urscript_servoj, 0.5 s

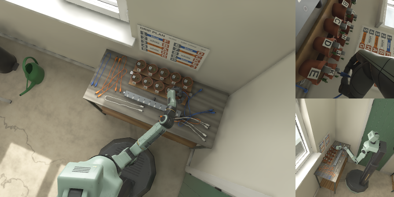R joints 27 6 109 40 -46 -110, 686 -211 147, 76 -56 -33, 62 77 11, 1, tips 22 40 128, 25 68 131, 8 54 76, -13 52 68. Torso joints 566. Base. Camera 231 -148 1519, 22 10 -97, 38 -92 0
servoj([0.4700, 0.0978, 1.9075, 0.6965, -0.7952, -1.9128])
rq_move(252)
set_thumb([0.022, 0.040, 0.128])
set_index([0.025, 0.068, 0.131])
set_middle([0.008, 0.054, 0.076])
set_ring([-0.013, 0.052, 0.068])
set_torso([0.566])
set_base([0.000, 0.000, 0.0000])

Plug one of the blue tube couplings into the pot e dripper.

servoj([0.4677, 0.0917, 1.8634, 0.7146, -0.7634, -1.9591])
rq_move(255)
set_thumb([0.022, 0.044, 0.127])
set_index([0.026, 0.065, 0.129])
set_base([0.000, 0.000, 0.0005])
